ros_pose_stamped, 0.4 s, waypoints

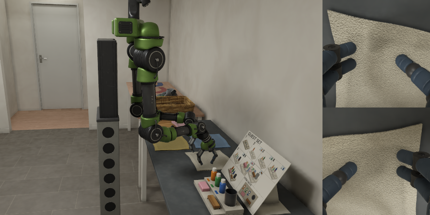R 475 -73 842, 0 0 -100, -100 9 0, 50, tips 0 -34 145, 12 34 147, -12 34 146. L 475 108 845, -1 0 -100, 100 9 -1, 50, tips 0 34 145, 12 -33 146, -12 -33 146. Base. Camera -128 -1536 1632, 20 94 -28, 98 -20 3
right_pose: {position: {x: 0.4755, y: -0.0725, z: 0.8422}, orientation: {x: -0.676, y: 0.737, z: 0.002, w: 0.000}}
right_gripper: {position: 0.0502}
right_thumb: {thumb_x: 0.0000, thumb_y: -0.0336, thumb_z: 0.1453}
right_index: {index_x: 0.0115, index_y: 0.0338, index_z: 0.1465}
right_middle: {middle_x: -0.0115, middle_y: 0.0336, middle_z: 0.1464}
left_pose: {position: {x: 0.4754, y: 0.1084, z: 0.8449}, orientation: {x: -0.673, y: -0.739, z: 0.001, w: 0.003}}
left_gripper: {position: 0.0499}
left_thumb: {thumb_x: 0.0000, thumb_y: 0.0338, thumb_z: 0.1453}
left_index: {index_x: 0.0115, index_y: -0.0331, index_z: 0.1464}
left_middle: {middle_x: -0.0115, middle_y: -0.0332, middle_z: 0.1463}
base: {forward: 0.0000, left: 0.0000, turn_left: 0.000}

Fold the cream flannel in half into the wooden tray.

right_pose: {position: {x: 0.5342, y: -0.0801, z: 0.8404}, orientation: {x: -0.676, y: 0.737, z: 0.002, w: 0.000}}
right_gripper: {position: 0.0496}
right_thumb: {thumb_x: 0.0000, thumb_y: -0.0340, thumb_z: 0.1452}
right_index: {index_x: 0.0115, index_y: 0.0331, index_z: 0.1464}
right_middle: {middle_x: -0.0115, middle_y: 0.0337, middle_z: 0.1463}
left_pose: {position: {x: 0.5335, y: 0.1167, z: 0.8432}, orientation: {x: -0.673, y: -0.739, z: -0.002, w: 0.002}}
left_gripper: {position: 0.0500}
left_thumb: {thumb_x: 0.0000, thumb_y: 0.0341, thumb_z: 0.1454}
left_index: {index_x: 0.0115, index_y: -0.0338, index_z: 0.1463}
left_middle: {middle_x: -0.0115, middle_y: -0.0329, middle_z: 0.1463}
base: {forward: 0.0001, left: 0.0002, turn_left: 0.000}
